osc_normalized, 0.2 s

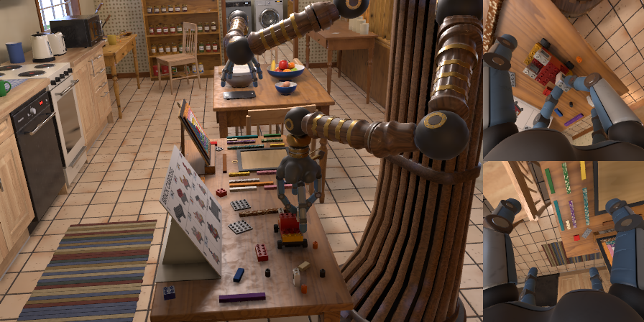R 259 -852 1074, 0 0 -100, 98 18 0, 195, tips 0 -110 179, 109 0 179, 0 109 179, -109 0 179. L 503 106 894, -1 0 -100, -91 41 1, 10, tips 0 16 178, 116 0 177, 0 -14 178, -116 0 176. Base. Camera 1150 1199 1598, -36 -85 -39, -91 41 -4

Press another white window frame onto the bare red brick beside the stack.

[0.000, 0.000, 0.000, 0.000, 0.000, 0.000, -1.00, 0.000, 0.000, 0.000, 0.000, 0.000, 0.000, 0.000, 0.000, 0.000, 0.000, 0.000, 0.000, 0.005, 0.001, -0.071, 0.000, 0.000, 0.000, 1.00, 0.000, 0.000, 0.000, 0.000, 0.000, 0.000, 0.000, 0.000, 0.000, 0.000, 0.000, 0.000, 0.000, 0.000, 0.000]
